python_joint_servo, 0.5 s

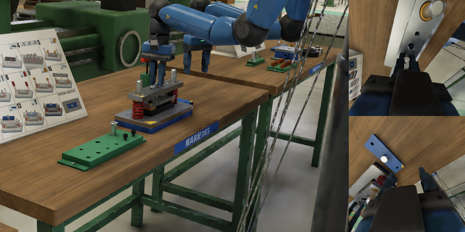R joints 4 -7 111 0 -105 46, 388 -236 130, -1 0 -100, -77 -64 1, 65. L joints -29 18 81 0 -99 -71, 486 -10 129, 0 0 -100, -99 17 0, 17. Torso joints 830. Base. Camera 203 1577 529, 13 -94 -30, -99 -16 7
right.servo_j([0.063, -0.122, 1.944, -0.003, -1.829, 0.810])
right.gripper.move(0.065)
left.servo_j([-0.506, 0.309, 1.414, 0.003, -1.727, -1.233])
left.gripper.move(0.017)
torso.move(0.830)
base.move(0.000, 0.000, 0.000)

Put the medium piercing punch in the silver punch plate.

right.servo_j([0.063, -0.121, 1.943, -0.003, -1.830, 0.810])
left.servo_j([-0.506, 0.309, 1.386, 0.002, -1.696, -1.233])
left.gripper.move(0.032)
